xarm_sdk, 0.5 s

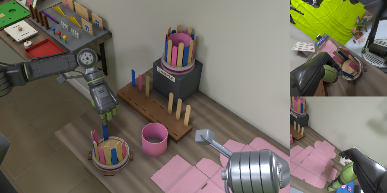R 453 -319 399, 0 0 -100, 100 0 0, 96, tips 15 -12 123, 21 106 124, 4 106 125, -13 107 122, -28 104 102. L 461 203 138, -2 -8 -100, 26 96 -9, 0, tips 16 -38 124, 17 -50 125, 6 -45 63, -10 -43 56, -22 -42 51. Base. Camera 72 -393 1015, 48 49 -73, 71 -70 0
right.set_servo_cartesian([452.7, -318.7, 398.8, -179.8, -0.1, 90.0])
right.set_gripper_position(850)
right.move_thumb(15.0, -12.1, 123.1)
right.move_index(21.1, 105.6, 124.2)
right.move_middle(4.0, 106.3, 125.3)
right.move_ring(-12.5, 106.7, 121.6)
right.move_little(-28.1, 104.4, 102.2)
left.set_servo_cartesian([461.0, 202.8, 138.2, -175.0, 0.0, 164.9])
left.set_gripper_position(0)
left.move_thumb(15.7, -37.8, 124.4)
left.move_index(16.9, -49.8, 125.0)
left.move_middle(6.3, -45.3, 63.0)
left.move_ring(-10.1, -43.5, 56.2)
left.move_little(-21.9, -41.8, 51.2)
base.move(0.0, 0.0, 0.0)

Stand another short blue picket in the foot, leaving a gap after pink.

right.set_servo_cartesian([452.7, -318.5, 398.8, -179.8, -0.1, 90.0])
left.set_servo_cartesian([457.9, 202.1, 122.3, -176.0, 1.1, 164.9])
left.move_thumb(18.3, -49.8, 120.4)
left.move_index(17.3, -44.7, 123.1)
left.move_middle(6.3, -45.4, 63.1)
left.move_ring(-10.2, -43.7, 56.1)
left.move_little(-21.5, -41.9, 51.2)
base.move(0.0, 0.1, 0.0)
